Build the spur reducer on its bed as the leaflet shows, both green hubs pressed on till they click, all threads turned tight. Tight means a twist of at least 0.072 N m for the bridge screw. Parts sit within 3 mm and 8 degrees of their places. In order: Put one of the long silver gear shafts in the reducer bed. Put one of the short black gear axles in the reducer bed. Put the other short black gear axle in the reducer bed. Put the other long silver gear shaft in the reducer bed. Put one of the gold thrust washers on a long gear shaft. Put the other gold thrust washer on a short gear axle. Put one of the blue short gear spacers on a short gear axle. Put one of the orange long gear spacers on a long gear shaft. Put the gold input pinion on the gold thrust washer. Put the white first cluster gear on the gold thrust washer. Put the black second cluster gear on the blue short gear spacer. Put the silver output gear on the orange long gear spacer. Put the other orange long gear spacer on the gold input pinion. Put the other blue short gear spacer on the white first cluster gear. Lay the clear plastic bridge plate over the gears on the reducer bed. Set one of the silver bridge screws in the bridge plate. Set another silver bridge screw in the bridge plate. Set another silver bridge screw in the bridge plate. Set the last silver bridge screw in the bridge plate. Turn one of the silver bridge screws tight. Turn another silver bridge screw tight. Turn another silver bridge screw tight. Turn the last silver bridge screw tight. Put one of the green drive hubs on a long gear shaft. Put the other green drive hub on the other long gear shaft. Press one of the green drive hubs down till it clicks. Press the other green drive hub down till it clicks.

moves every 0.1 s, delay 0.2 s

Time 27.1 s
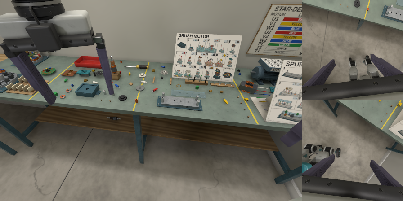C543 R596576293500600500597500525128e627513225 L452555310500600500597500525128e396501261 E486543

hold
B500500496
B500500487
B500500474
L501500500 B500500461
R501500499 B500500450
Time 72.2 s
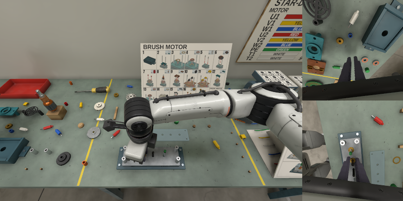C548 R488627291500600500526500597018e562558298 L323622312467593481550500414021e364540255 E500548

L519507510
L509507504
hold
hold
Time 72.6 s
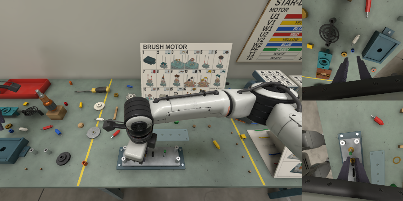C548 R488627291500600500526500597018e562558297 L337620319467593481551500414030e366538260 E500548

hold
L500506499
L501513497
L502518498
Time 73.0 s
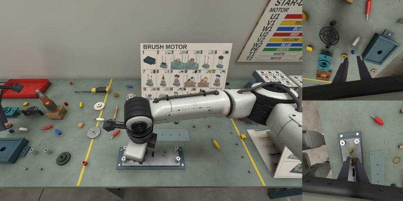C548 R488627291500600500526500597018e562558297 L337621320467593481551500414030e367538261 E500548

L501520499
L500516500
L499510500
L500504501
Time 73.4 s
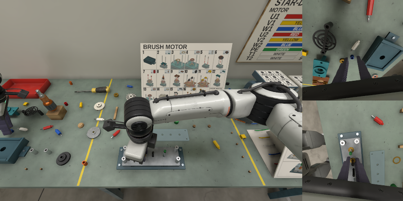C548 R488627291500600500526500597018e562558297 L338629319468593481551500414030e367541261 E500548

hold
L500500500500500500470
hold
hold
hold
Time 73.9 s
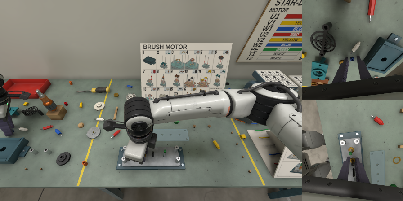C548 R488627291500600500526500597018e562558297 L338631319468593481551500414030e368542262 E500548

hold
hold
hold
hold
R500502500500500500510
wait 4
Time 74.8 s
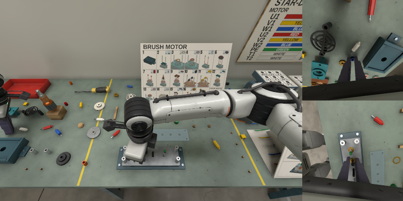C548 R488627291500600500526500597018e562558298 L338631319468593481551500414012e368542262 E500548

hold
R500495498 L501493500500501500500
R500483498 L501479500
R501472501 L506465499500501500500
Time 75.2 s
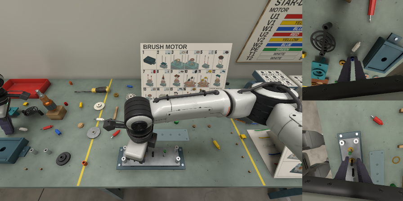C548 R488627291500600500526500597028e562558297 L338631319468593481551500414012e367542262 E500548

R503468504 L516456497500502500500
R510473515 L529457496500502500500
R521482533 L541465493499502499500e497487491
R531491544 L551476491499502500500e499490497
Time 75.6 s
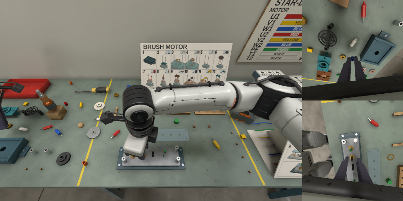C548 R488619291500600500526500597028e563553299 L340620319467593482549500413012e365537257 E500548

R537496547 L558486489499502500500e501495502
R542498543 L562493488499502499500e503498506
R548498537 L563497488499502499500e506499513
R553499531 L564500488499502499500e509498518
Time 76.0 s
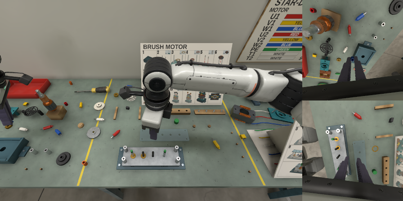C548 R501612309500600499526501597028e575549297 L362605315466593484545501411012e364533255 E500548

R557499526 L565501489499503499500e513498524
R559499520 L565501489499503499500e516499527
R561498515e539493476 L565502488499502499500e521499531
R555498510 L565501488499502499500e525499534
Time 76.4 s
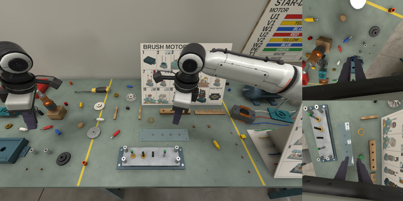C548 R524611323500600499526501597028e592547291 L390604310465593485541501409012e367533262 E500548

R543499506 L565501488499502499500e530498536
R527501503 L565502488499503499500e536494537
R511500501 L565501488e541491536
R502500500 L564500488500502499500e546494534
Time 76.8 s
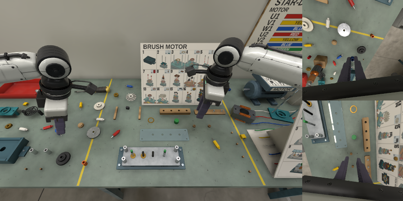C548 R547610328500600500526500597028e606544281 L418604305464592486538501407012e378532276 E500548

L563501489500503499500e550498531
R500500500 L564501489499503499500e555489527
L564501489499502499500e558489522
L563500489500502499500
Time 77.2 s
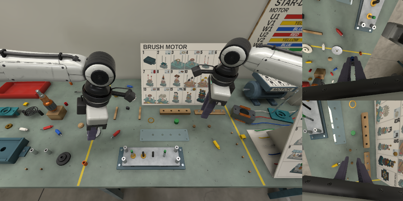C548 R550610328500600500526500597028e608544280 L446605300464592488533501406012e399529292 E500548

L563500489500503499500
L562503489500503499500
L559509490500503499500
L547516492
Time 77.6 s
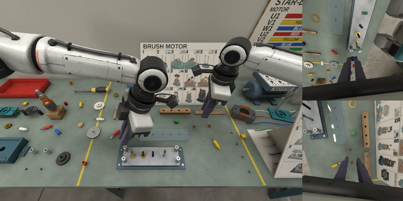C548 R550610328500600500526500597028e608544280 L474604295463592488530500405012e426527300 E500548

L529523495501502499500e529513498
L513521498e513510499
Re501501499 L504511500e504504500
hold
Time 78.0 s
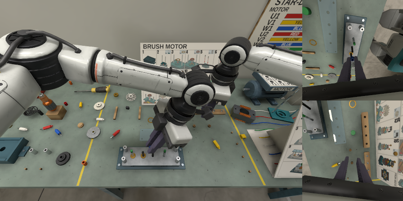C548 R550610328500600500526500597028e607544280 L495611291463592490526500404012e446533300 E500548

hold
hold
hold
L499503500
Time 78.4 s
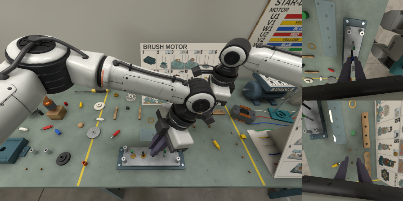C548 R550610328500600500526500597028e607544280 L496614291464593490526500403012e447534300 E500548

L500506500
L500509500
L500510500
L500512500
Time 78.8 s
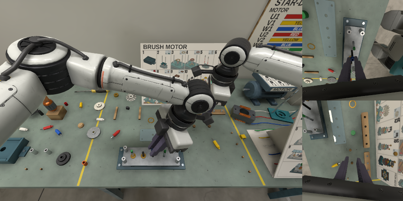C548 R550610328500600500526500597028e607544280 L496615291464593490526500403012e447534300 E500548

L500514500
L500515500
L500514500
L500511500
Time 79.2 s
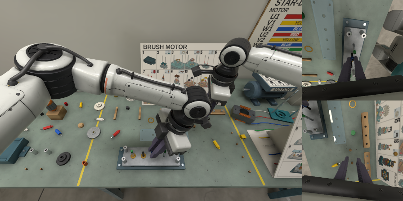C548 R550610328500600500526500597028e607544280 L496619291464593490526500403012e448538300 E500548

L500508500
hold
hold
L500501500500500500510
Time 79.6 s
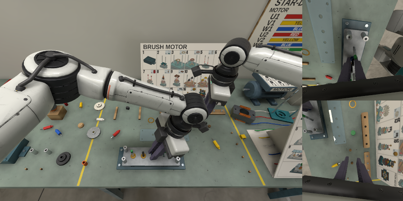C548 R550610328500600500526500597028e607544280 L496625291464593490526500403012e448541299 E500548

hold
hold
hold
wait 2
L500497500
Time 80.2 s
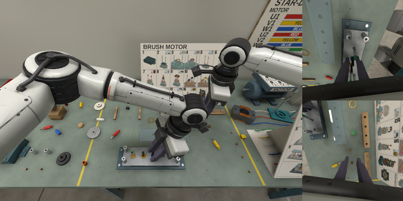C548 R550610328500600500526500597028e607544280 L496626291464593490526500403022e449541299 E500548

L500487500
R498500500500501500500 L499476500
R487501499500508498500e500500501 L494470500500499500500e491481502
R472502497499516497500 L486471500500498499518e482479502
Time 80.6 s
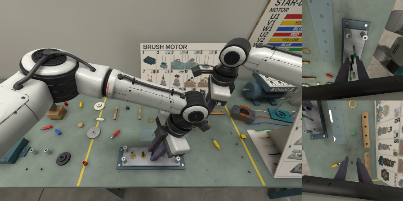C548 R550610328500600500526500597028e607544280 L496622291464593490526500403022e448540300 E500548

R455503495497524494500 L467481500500497498500
R444503493496531493500e449503532 L448490500500495497500
R439503491495534494500e443501529 L439496501501495496500
R439504488494534494500 L437500500501495497500
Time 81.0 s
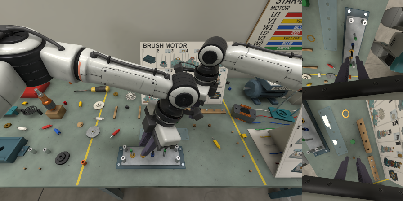C548 R535610326506600496552500585028e598545287 L485610291466594490529500404023e438530301 E500548

R440505485493534495500 L437501501501494497500
R439504484494535496500 L437501504501494497500
R438503481493535497500 L437500505501495497500
R438503479493534499500 L437500506501495497500
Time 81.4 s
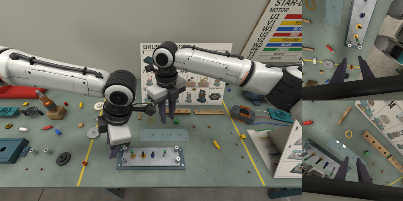C548 R512613322510598484584500554028e572548298 L461611291473596489537500407040e406529295 E500548

R439504477493534500500e461507499 L437500507501494498500
R439503476492534500500 L437500508502494498500
R440503474492535501500 L437500510502495497500
R440504472493535503500 L437501511502495497500
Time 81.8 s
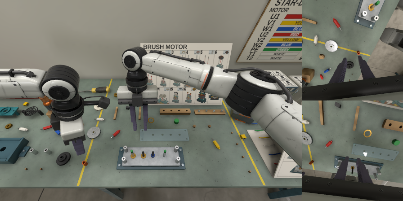C548 R481615311500595469600499497028e551552299 L430611294480597489545500411040e378530276 E500548

R441503470493535504500 L438501513502494498500e476503453
R442502469493534505500 L438500515502494498500
R444504468494534506500e495516494 L438499517502495498500
R447506469495533506500e497517493 L438500518502495498500
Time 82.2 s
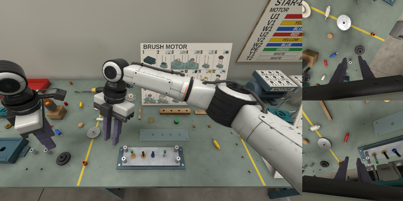C548 R454616298478590464585499447028e540558296 L402611299486599491552499415040e363532253 E500548

R460509476496526505500 L440500520503495498500
R475512485497518504500 L440500521503494498500
R489509493499510503500 L440500523503494498500
L440500525503495498500
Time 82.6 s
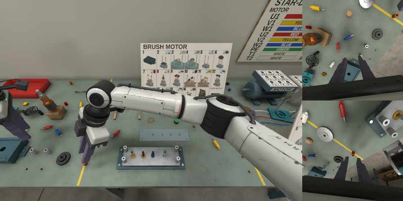C548 R434619287458586471555499416028e537565293 L375611307491599493559499419040e359534241 E500548

L441501526503495498500
R500501501 L443502527503494498500e509497527
L450507525503495498500e511499532
R500500500 L457512522503496499500e513506535
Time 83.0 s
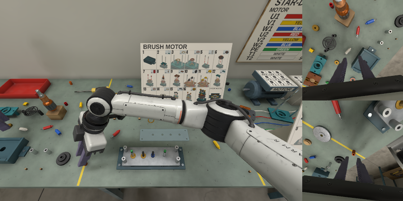C548 R433621285454585474550500413028e538568292 L352612316496600495565499424040e360534245 E500548

L469520517503496499500e514510531
L483526512
L493520507502498501500
L498508503501499501500
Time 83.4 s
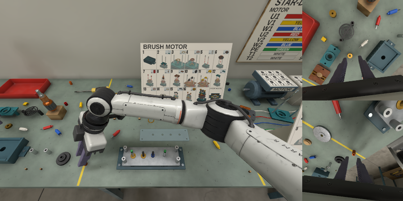C548 R433621285454585474550500413028e538568292 L333617324500600499570499429040e366536259 E500548

L500501501
hold
hold
hold
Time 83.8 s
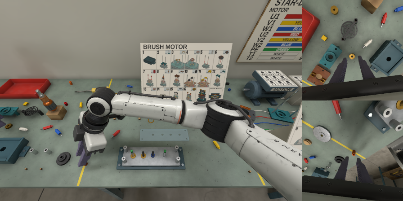C548 R433621286454585474550500414028e538568292 L331622326500600500571500429040e367539262 E500548

R500506498
R499512497
R499515498
R499515499
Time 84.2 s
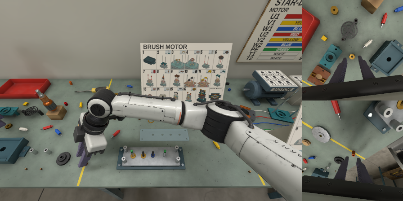C548 R433623285454585473550500414028e538568292 L331622326500600500571500429040e367539262 E500548

R500513499
R500508500
R500504500
hold
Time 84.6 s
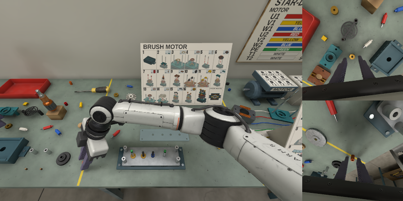C548 R432628284454585473550500414028e537571290 L331622326500600500571500429040e367539262 E500548

hold
R500500500500500500472
hold
hold
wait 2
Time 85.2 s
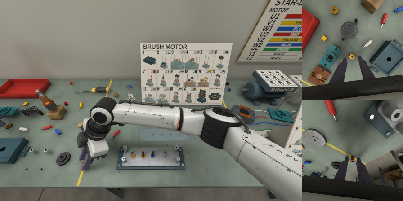C548 R432629284454585474550500414028e537572290 L331622326500600500571500429040e367539262 E500548

hold
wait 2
R501486500500499500500
R503472500500497500500
R510463501500494500500
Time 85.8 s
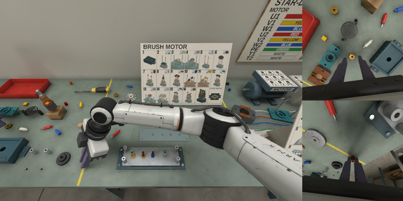C548 R432629284454585473550500414012e537572290 L331622326500600500571500429040e367539262 E500548

R519459501499492500500e512480512
R533463502499491500500e523482512
R545471503500490500500e533487510
R553480504500490500500
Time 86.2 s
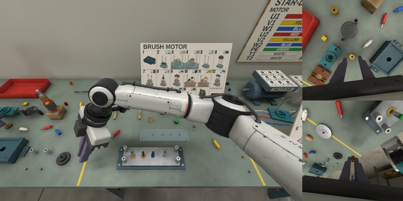C548 R439612285457585469558500419012e540565294 L331622326500600500571500429040e368539262 E500548

R558488504499489499500
R561495504499489499500
R563499504499489499500
R563501505499489499500
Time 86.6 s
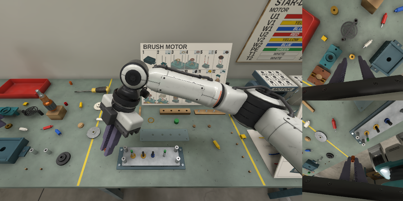C548 R462604287462585463570501428012e558562296 L331622326500600500571500429040e367539262 E500548

R563501505499488499500
R562503505500489499500
R559505504500490499500
R545510503499491499500
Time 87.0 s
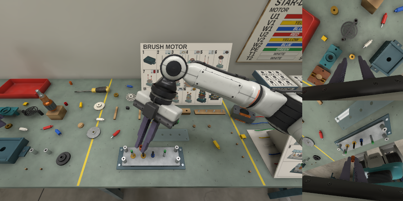C548 R490604289468585458581501441012e578562293 L331622326500600500571500429040e367539262 E500548

R527515502499494499500
R512511501500497499500
hold
R500501500
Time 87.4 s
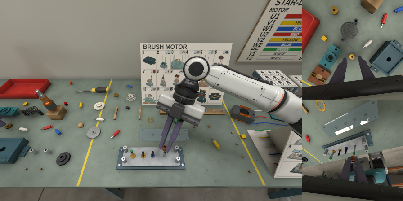C548 R507608290474585454586500450012e590562287 L331622326500600500571500429040e367539262 E500548

hold
hold
hold
R500503499 L499506501
R500506499 L499512501
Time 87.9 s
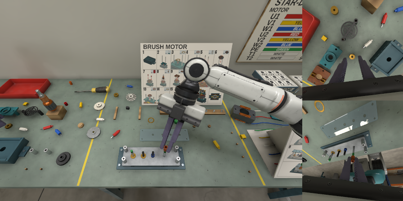C548 R507609290474585454587500450012e590563287 L331622326500600500571500429040e367539262 E500548

R500508500 L500519501
R500511500 L500522500
R500516500 L500517500
R500520500e501505497 L500509500
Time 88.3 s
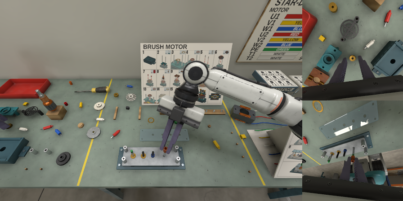C548 R507611290474585454587500450012e591564287 L331628326500600500571500429040e369541264 E500548

R500522500 L500503500
R501522500 L500501500
R500517500
R500510500
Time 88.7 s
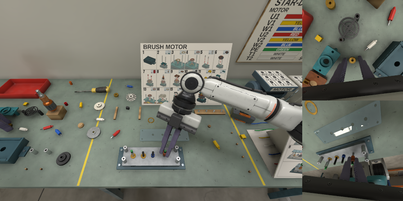C548 R507620290474585454587500450012e591566285 L331632326500600500571500429040e370544265 E500548

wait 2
L500500500500500500460
hold
R500502500500500500500
hold
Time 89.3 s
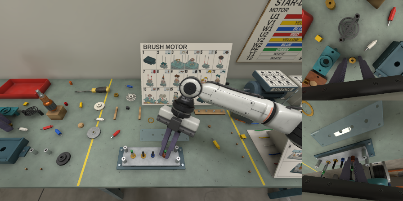C548 R507624290474585454587500450012e590568285 L331632326500600500571500429040e370544265 E500548

hold
hold
hold
hold
